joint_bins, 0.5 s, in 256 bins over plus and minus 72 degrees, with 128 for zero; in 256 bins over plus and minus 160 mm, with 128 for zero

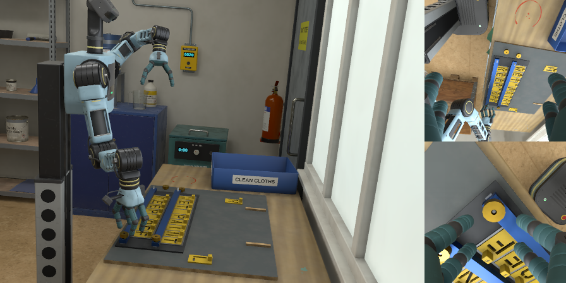R joints 10 2 67 102 -4 -111 162, 248 -536 66, 5 6 -100, -64 76 2, 46, tips 19 -31 131, 19 31 131, -19 30 131, -19 -30 131. L joints 149 66 -114 133 -44 80 64, 302 140 444, -1 -34 -94, 100 0 -1, 112, tips 19 66 131, 19 -66 131, -19 -66 131, -19 66 131. Torso joints 847. Base. Camera 330 -1801 652, 12 97 -23, 99 -10 7

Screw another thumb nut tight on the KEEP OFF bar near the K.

108 129 98 140 146 124 81 105 128 128 128 128 128 128 128 128 128 128 128 128 128 128 128 128 128 128 128 255 128 128 128 128 128 128 128 128 128 128 128 128 128 128 128 128
